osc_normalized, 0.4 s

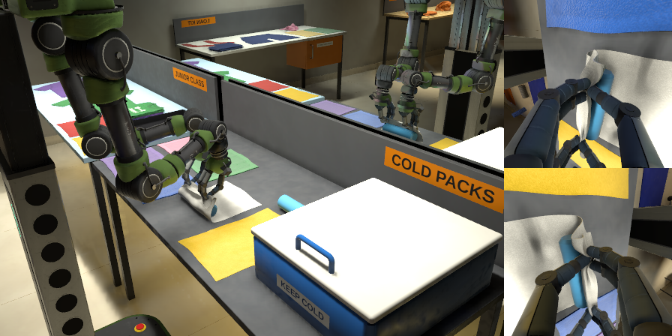R 413 -71 883, -46 0 -89, -89 0 46, 0, tips 0 -5 144, 12 6 146, -12 8 146. L 417 66 883, -47 -1 -88, 88 0 -47, 0, tips 0 7 146, 12 -5 146, -12 -7 146. Base. Camera -240 -1343 1644, 50 75 -42, 82 -57 -4

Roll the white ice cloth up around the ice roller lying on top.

[0.003, 0.001, 0.001, 0.000, 0.000, 0.000, 1.00, 0.000, 0.000, 0.000, 0.000, 0.000, 0.000, 0.000, 0.000, 0.000, 0.000, 0.002, -0.001, 0.000, 0.000, 0.000, 1.00, 0.000, 0.000, 0.000, 0.000, 0.000, 0.000, 0.000, 0.000, 0.000, 0.000, 0.000, 0.000]
